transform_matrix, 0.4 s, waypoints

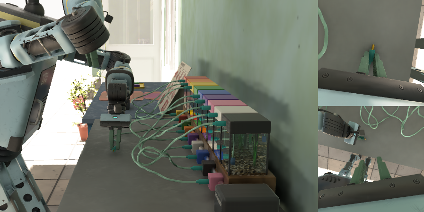R 284 -138 1173, 19 10 -98, 44 -90 -1, 30. L 347 -33 852, -4 -34 -94, -99 13 0, 12. Base. Camera 420 -1527 1294, 6 98 -19, 100 -6 1
right matrix: 0.875 0.445 0.190 0.284 0.433 -0.896 0.103 -0.138 0.215 -0.008 -0.976 1.173; gripper: 0.030
left matrix: -0.125 -0.991 -0.045 0.347 -0.930 0.133 -0.342 -0.033 0.345 -0.001 -0.939 0.852; gripper: 0.012
base: 0.000 0.000 0.000

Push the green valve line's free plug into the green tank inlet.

right matrix: 0.875 0.445 0.190 0.284 0.433 -0.896 0.102 -0.138 0.216 -0.007 -0.976 1.173
left matrix: 0.296 -0.949 0.109 0.405 -0.893 -0.315 -0.321 0.013 0.339 -0.002 -0.941 0.932; gripper: 0.000
